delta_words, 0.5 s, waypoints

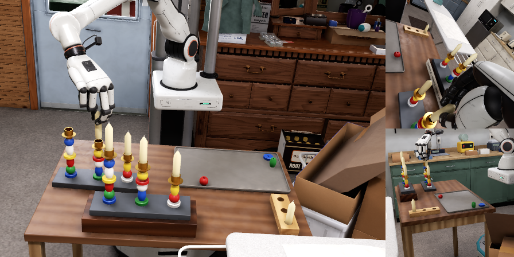R -248 624 1278, 1 100 -2, 72 -2 -69, 11, tips 21 50 177, 34 81 177, 8 83 178, -15 61 79, -31 60 72. Camera 874, 4 45 89, 100 -8 0

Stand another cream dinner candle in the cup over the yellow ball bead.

R right 1 down 14 near 1 tipaway 0 close 11t500511497i499497499m500493497r500500499l501500500
